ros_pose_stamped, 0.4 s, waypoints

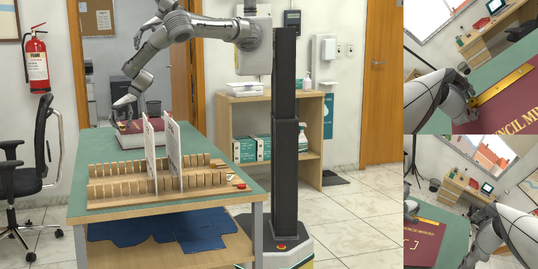R 557 77 1284, 0 0 -100, 100 0 0, 104, tips 9 -10 133, 25 112 135, 7 113 135, -11 113 131. L 658 343 948, 0 -1 -100, -95 -32 0, 31, tips 15 -27 134, 26 -74 135, 7 -74 135, -11 -44 71. Base. Camera 211 2231 1333, 5 -97 -23, -100 -4 -3
right_pose: {position: {x: 0.5565, y: 0.0769, z: 1.2836}, orientation: {x: 0.707, y: 0.707, z: -0.001, w: 0.000}}
right_gripper: {position: 0.1037}
right_thumb: {thumb_x: 0.0088, thumb_y: -0.0100, thumb_z: 0.1331}
right_index: {index_x: 0.0249, index_y: 0.1122, index_z: 0.1349}
right_middle: {middle_x: 0.0065, middle_y: 0.1127, middle_z: 0.1353}
right_ring: {ring_x: -0.0114, ring_y: 0.1131, ring_z: 0.1313}
left_pose: {position: {x: 0.6576, y: 0.3428, z: 0.9476}, orientation: {x: 0.811, y: -0.585, z: 0.001, w: 0.003}}
left_gripper: {position: 0.0308}
left_thumb: {thumb_x: 0.0147, thumb_y: -0.0271, thumb_z: 0.1340}
left_index: {index_x: 0.0256, index_y: -0.0740, index_z: 0.1350}
left_middle: {middle_x: 0.0067, middle_y: -0.0741, middle_z: 0.1351}
left_ring: {ring_x: -0.0111, ring_y: -0.0437, ring_z: 0.0709}
base: {forward: 0.0000, left: 0.0000, turn_left: 0.000}

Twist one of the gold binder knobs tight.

right_pose: {position: {x: 0.5574, y: 0.0758, z: 1.2832}, orientation: {x: 0.707, y: 0.707, z: -0.001, w: 0.000}}
left_pose: {position: {x: 0.6597, y: 0.3416, z: 0.9482}, orientation: {x: 0.984, y: -0.180, z: 0.002, w: 0.001}}
left_gripper: {position: 0.0310}
left_thumb: {thumb_x: 0.0149, thumb_y: -0.0272, thumb_z: 0.1340}
left_middle: {middle_x: 0.0067, middle_y: -0.0748, middle_z: 0.1352}
left_ring: {ring_x: -0.0111, ring_y: -0.0437, ring_z: 0.0708}
base: {forward: 0.0001, left: 0.0000, turn_left: 0.000}
